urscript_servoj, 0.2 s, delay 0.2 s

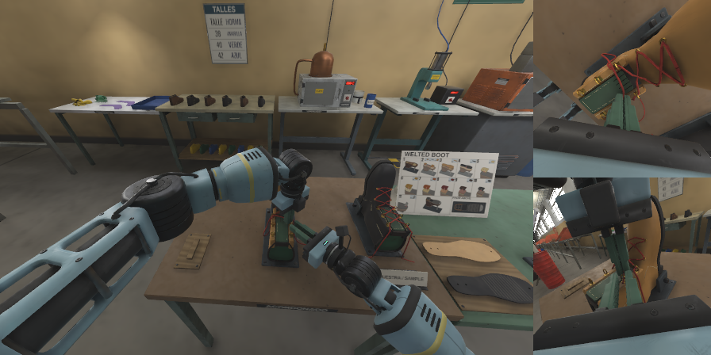R joints 33 32 -41 109 -143 13 -2, 515 -59 150, 70 71 -8, 71 -70 -1, 13. L joints 99 -1 -88 59 -98 88 -77, 542 -36 154, 0 0 -100, 67 -74 0, 1. Torso joints 478. Base. Camera 149 7 614, 80 6 -60, 7 -100 0
servoj([0.5676, 0.5511, -0.7075, 1.9013, -2.4896, 0.2325, -0.0415]) # right
rq_move(226) # right
servoj([1.7254, -0.0187, -1.5300, 1.0364, -1.7092, 1.5416, -1.3475]) # left
rq_move(252) # left
set_torso([0.478])
set_base([0.000, 0.000, 0.0000])

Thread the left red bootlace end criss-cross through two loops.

servoj([0.5671, 0.5502, -0.7069, 1.9006, -2.4899, 0.2333, -0.0417]) # right
rq_move(237) # right
rq_move(251) # left
